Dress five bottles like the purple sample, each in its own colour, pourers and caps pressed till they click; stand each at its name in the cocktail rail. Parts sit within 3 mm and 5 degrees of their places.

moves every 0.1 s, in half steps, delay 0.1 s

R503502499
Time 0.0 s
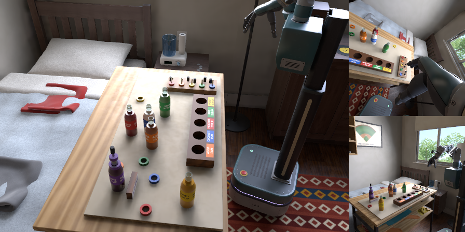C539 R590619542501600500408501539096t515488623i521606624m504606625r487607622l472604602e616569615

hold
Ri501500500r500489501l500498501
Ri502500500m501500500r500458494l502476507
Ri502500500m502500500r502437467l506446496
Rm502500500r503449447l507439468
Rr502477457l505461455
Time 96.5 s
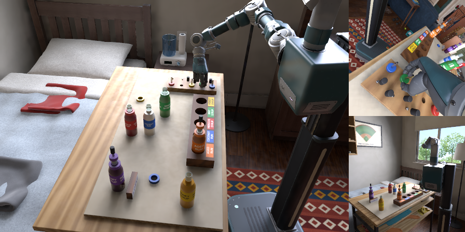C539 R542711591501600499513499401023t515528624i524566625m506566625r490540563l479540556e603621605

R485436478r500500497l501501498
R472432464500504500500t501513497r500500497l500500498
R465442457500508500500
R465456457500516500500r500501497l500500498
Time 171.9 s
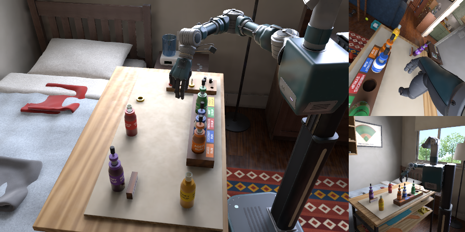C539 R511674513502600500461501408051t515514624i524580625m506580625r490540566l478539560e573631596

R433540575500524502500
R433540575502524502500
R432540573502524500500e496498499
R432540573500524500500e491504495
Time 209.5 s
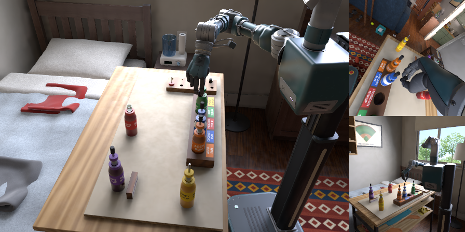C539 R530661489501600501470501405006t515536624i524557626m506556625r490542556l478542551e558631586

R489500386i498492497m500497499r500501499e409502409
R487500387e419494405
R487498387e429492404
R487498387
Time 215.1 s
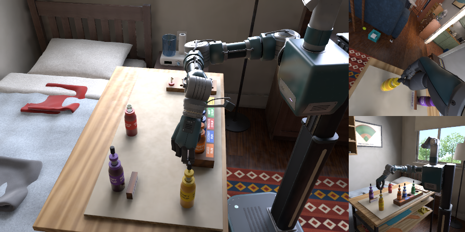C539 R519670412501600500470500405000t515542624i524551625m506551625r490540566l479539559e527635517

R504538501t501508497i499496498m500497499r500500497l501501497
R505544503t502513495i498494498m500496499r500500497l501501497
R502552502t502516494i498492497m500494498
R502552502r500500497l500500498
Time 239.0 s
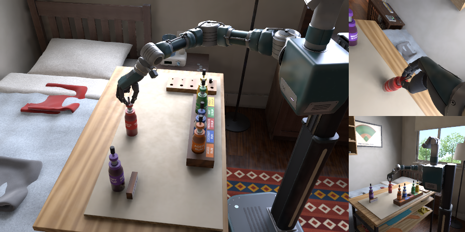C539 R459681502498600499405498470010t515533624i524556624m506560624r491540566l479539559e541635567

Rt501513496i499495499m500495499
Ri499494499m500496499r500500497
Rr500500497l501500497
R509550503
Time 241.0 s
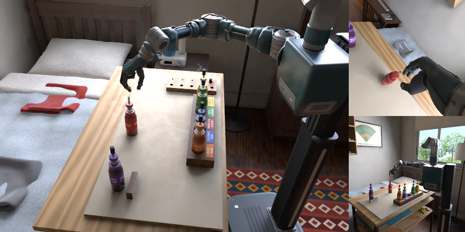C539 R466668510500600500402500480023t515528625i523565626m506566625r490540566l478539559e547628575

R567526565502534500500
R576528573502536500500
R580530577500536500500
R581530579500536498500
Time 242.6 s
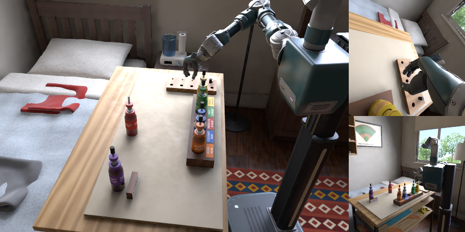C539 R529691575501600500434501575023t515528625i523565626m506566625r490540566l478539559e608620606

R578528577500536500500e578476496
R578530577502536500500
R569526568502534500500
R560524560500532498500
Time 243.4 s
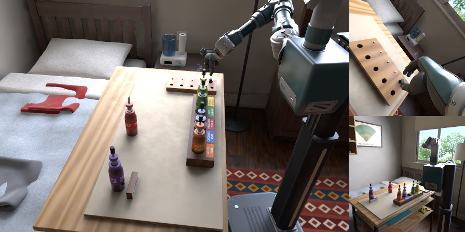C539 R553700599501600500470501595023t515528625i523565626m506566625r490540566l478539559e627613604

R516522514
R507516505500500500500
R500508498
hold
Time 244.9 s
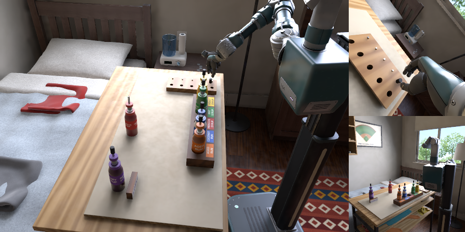C539 R554704601501600500471501596023t515528625i523565626m506566625r490540566l478539559e627613604

R500532498
R500540500
R502536498
R502524498
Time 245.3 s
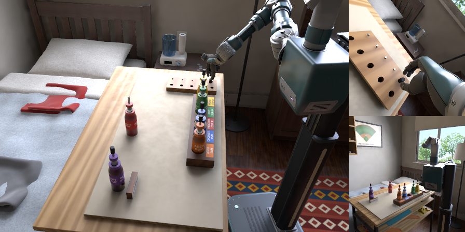C539 R554710601501600500471501596023t515528625i523565626m506566625r490540566l478539559e622614605

R502512498
R500506498t500505500i500497500m500497500
R500504498t500507500i500495500m500495500
R500504498i500495500m500495500
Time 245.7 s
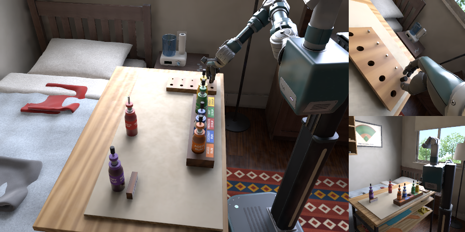C539 R554712601501600500471501596019t515530625i523564626m506565625r490540566l478539559e621615605

Rt500505500i500495500m500495500
R502502498t500504498i500498499m500498499
Rt500508497i500496498m500496498r500500498l500500499
Rt501512496i499495498m500495498r500500497l501500497
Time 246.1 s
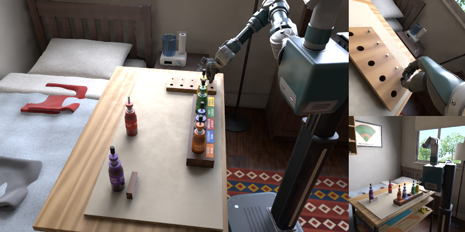C539 R554713601501600500471501596009t515536624i524559625m506560625r490540566l478539559e621615605

R502500498m500495498
R500490498r500500497l501501497
R499480496t500509497r500500497
R490476487500496500500l500500498
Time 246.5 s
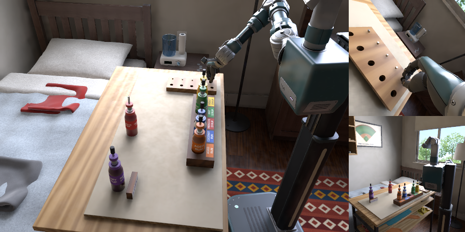C539 R554711601501600500471501596007t516538624i523559625m506560625r490540562l479540556e622614605

R478478473500492500500r500500497l500500498
R457476454500486500500e482518503
R440470436500482500500m500494497r500501497l500501498
R428464426500478500500
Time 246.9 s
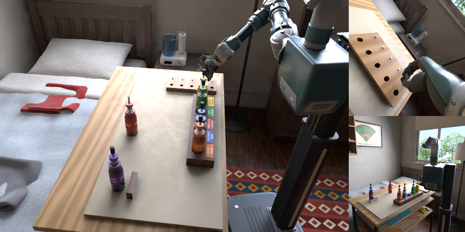C539 R548706594501600500464501593007t515538624i523559625m506560625r490540559l479540553e619617605

R425462418500476500500
R425462418500476500500m499495498r499501499l500501498
R425462418500476500500
R425462420500476500500
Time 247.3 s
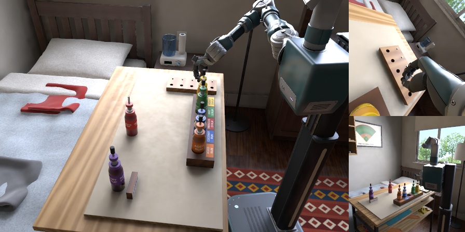C539 R533698579501600500449501586007t515537624i523559625m506560625r490541557l478541551e604622605

R425462418500476500500r500501499
R425462418500476500500
R425462418500476502500
R427462420500476502500
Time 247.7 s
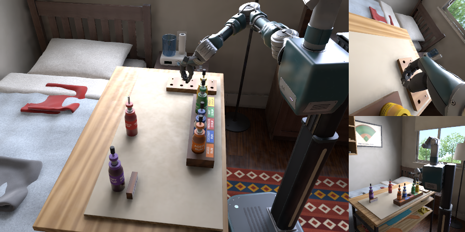C539 R517690562502600500435501576007t515537624i523559625m506560625r490542556l478542551e586627602

R427460420500476500500
R427460420500476500500e417500462
R425460418500476502500
R425462418500476502500
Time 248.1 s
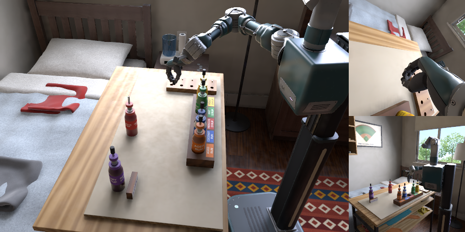C539 R501682546502600501423501564007t515538624i523559625m506560625r490542556l478542551e569629594

R427462420498476500500
R427462420498476500500
R427460420500476502500
R427460418500474502500e436486441
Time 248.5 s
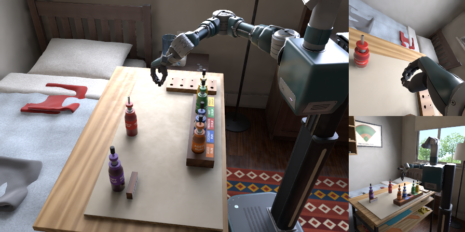C539 R485674530502600500413501549007t515538624i523559625m506560625r490542556l478542551e554628583

R427462420500474502500e440480438
R435466429500470502500e454480448
R444472438500466502500
R449474441498474502500
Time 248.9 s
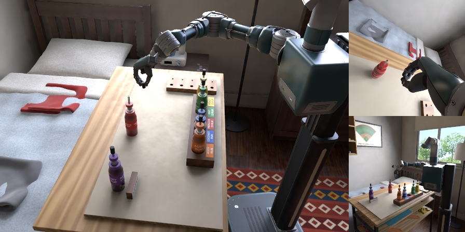C539 R470667514501600501405501531007t515538624i523559625m506560625r490542556l478542551e544625572

R451478443
R456486450500496502500
R466496461
R483504478
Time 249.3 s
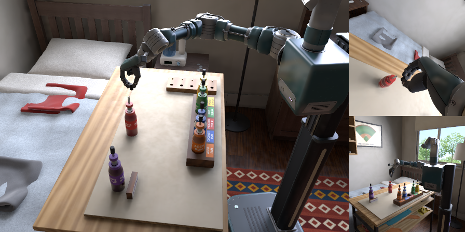C539 R460663504501600501402501522007t515538624i523559625m506560625r490542556l478542551e537624561

R497506492
R504506499
Rt499508498r500501499
hold
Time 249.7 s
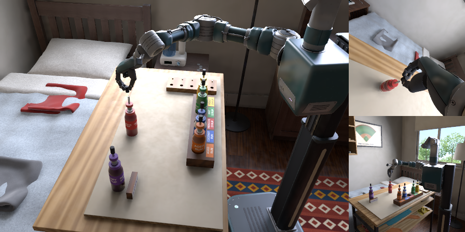C539 R458664502500600501402500522007t515537624i523559625m506560625r490542556l478542551e536625560

hold
hold
hold
R506500499
hold
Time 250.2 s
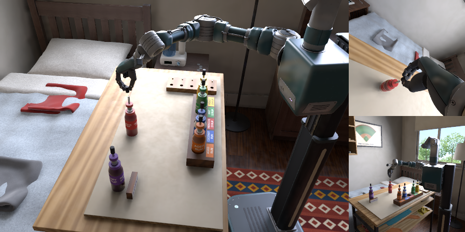C539 R458664502500600501402500522007t515537624i523558625m506560625r490543556l478542550e536625560

hold
hold
R504506497
R504514497
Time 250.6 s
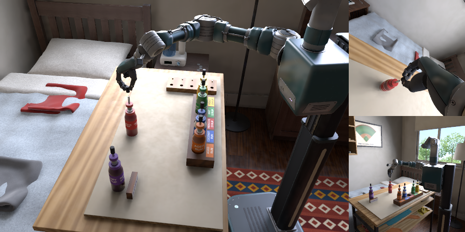C539 R459665502500600501402500522007t515537624i523558625m506560625r490543556l478542550e536625561

R506522497500500498500
R506526497
R504526497
R502524498
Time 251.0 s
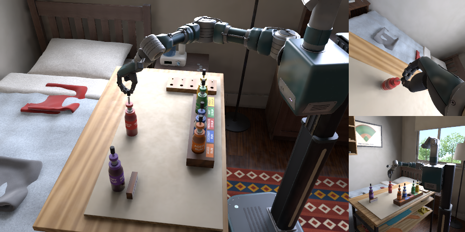C539 R459669502501600500402501522007t515537624i523558625m506560625r490543556l478542550e537627561

R502524500
R504526499t501509497e500504500
R504520497e500498500
R504510497
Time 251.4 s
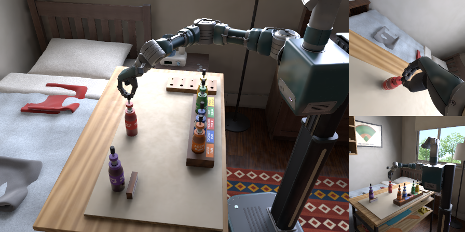C539 R459674502501600500402501522007t515537624i523558625m506560625r490543556l478542550e537628561

R502504498
hold
hold
hold
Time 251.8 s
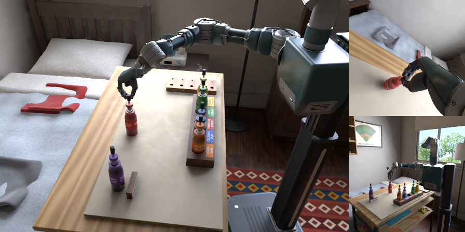C539 R459674502501600500402501522007t515537624i523558625m506560625r490543556l478542550e537628561

R502492500t500504498i500498499m500497499
R502484500500500502500t500499500i500499500m500499500
R500478500i500501500m500501500
R500476502t500499500i500502500m500502500
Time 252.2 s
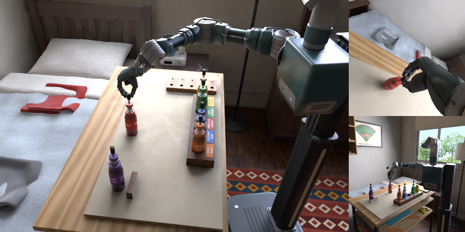C539 R459672502501600500402500522009t515535624i523559625m506560625r490543556l478542550e537628561

R502482500t500499500i500503500m500503500
R502492500t500498500i500503500
Rm500502500
Rt500503500i500499500m501498500r500497511l501497509
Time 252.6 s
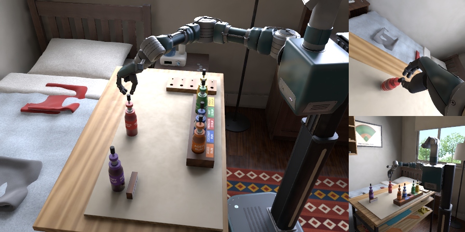C539 R459669502501600500402500522014t515534624i523562625m506563625r490543556l478542550e537627561

Rt500505500i500497500m501496500
hold
Rt500504500i500497500m500495500
Rt500504500i500497500m500495500
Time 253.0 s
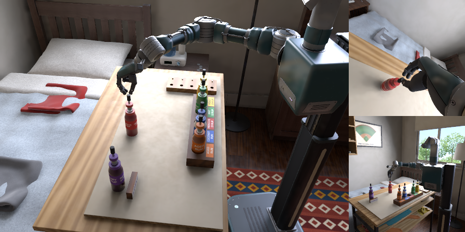C539 R459669502501600500402500522005t515539624i523559625m507559625r490540566l479539559e537627561

Rt500504500i500496500m500495500
Rt500503500i500496500m500495500
Rt500502500i500496500m500495500
R504502497i500496500
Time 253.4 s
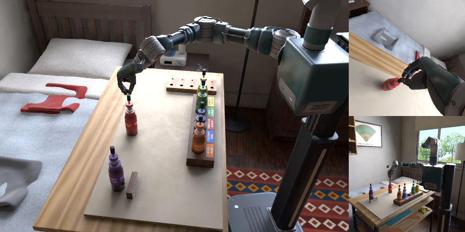C539 R459669502501600500402500522000t515542625i524554625m507553626r490540566l479539559e537627561

R504510497i500496500
R504520499t500505498i500499499m499497498r500500499
R504530499t500506498r500500497l500501498
R506538499t501509497i499499499m499497499
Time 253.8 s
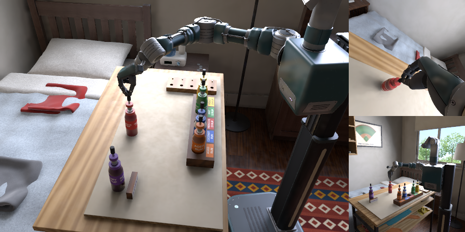C539 R459671502500600500402500522000t515542624i524552625m506550624r490540565l479539559e537628561

R506544499t502515495i499495499m500494499r500500497l501500497
R506552501t502518493i498493498m500492498r500500497l501500498
Rt502518493r500500497l501500498
Rr500500497l500500498
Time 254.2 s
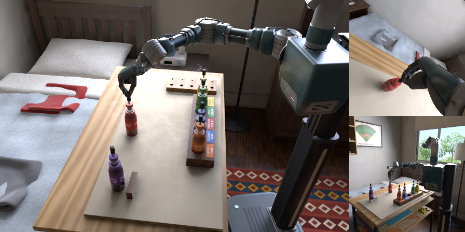C539 R459671502498600500402498522000t515543624i523551625m507549623r490540562l479539556e537629561

Rr500500497l500500498
R504552501
R504550499t502520491i498493496m498492497r500501497l500501498
R502538500t502524489i498490496m498491496
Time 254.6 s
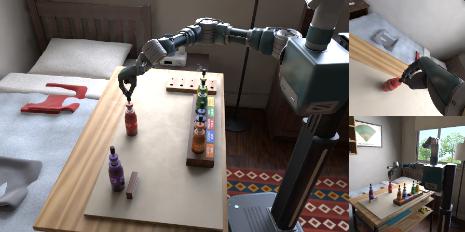C539 R459671502498600500402498522000t515544624i523551625m506549623r490540559l479540553e537629561

R502524500t503525489m499490496l500501498
R500510502t504524489i498490496r500501499
R500500502i498492496
R502494500t501512494i499498498m499499499r500500501l500500501
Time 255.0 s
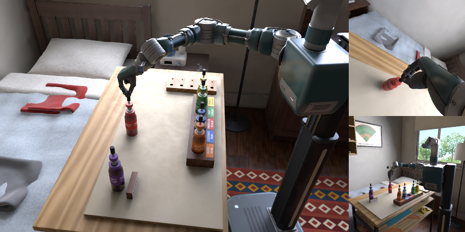C539 R459671502501600500402500522000t516545624i524551625m507548623r490541557l478541552e537628561

R504492497t499491499i501511500m500513501r500499504l500499503
R506490497t498476501i500519501m501523502r500499508l501498507
Rt498475502i501520501m501523502
R504496497t499482501i499513500m499515501l500500504
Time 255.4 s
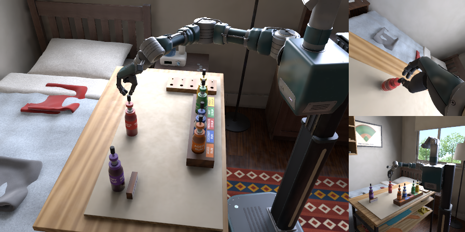C539 R459670502501600500402500522027t515527625i525569626m508568625r490540564l479539558e537628561

Rr500500502
R502508498i499502500l500500501e500494500
R504520497
R504532497
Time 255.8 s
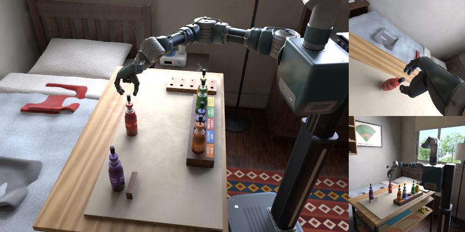C539 R459671502500600500402500522040t515520624i524574625m506574626r491540566l479539559e537627561

R504540497
R502542498
R502544498
R502550498
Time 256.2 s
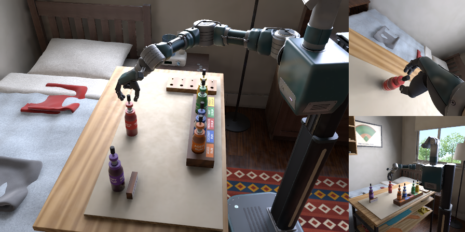C539 R459679502501600500402501522040t515520624i524574625m506574626r491540566l479539559e537631561

R502552498
R504544497500500500500
R504532497
R502518500e498498498
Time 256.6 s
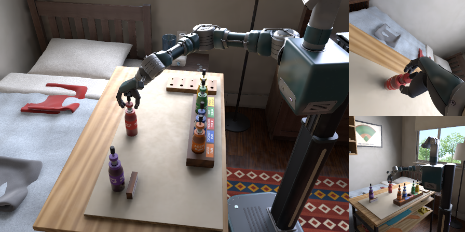C539 R459688502501600500402501522040t515520624i524574625m506574626r491540566l479539559e537636560

Rt500503500i500497500m500497500
R502502500t500509500i500492500m500491500
R504502497t500512500i500488500m500488500
R504504497t500502500i500499500m500499500
